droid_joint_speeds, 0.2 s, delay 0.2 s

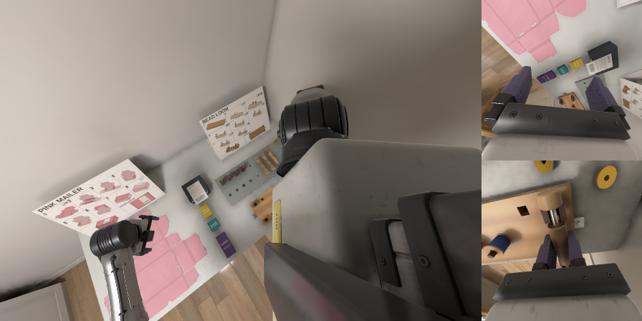R joints -27 52 -89 92 -37 -47 -12, -190 -322 67, 0 0 -100, -78 -63 0, 22. L joints 51 13 -69 87 51 -97 64, 498 4 328, 0 0 -100, 0 -100 0, 94. Torso joints 732. Base. Head -86 69. Camera 164 -56 975, 3 -36 -93, -100 -7 0

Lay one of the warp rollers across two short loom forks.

[0.01, -0.05, 0.01, -0.10, 0.00, 0.05, 0.02, 1.00, 0.00, 0.00, 0.00, 0.00, 0.00, 0.00, 0.00, 0.00, 0.000, 0.000, 0.000, 0.00, 0.00, 0.00]
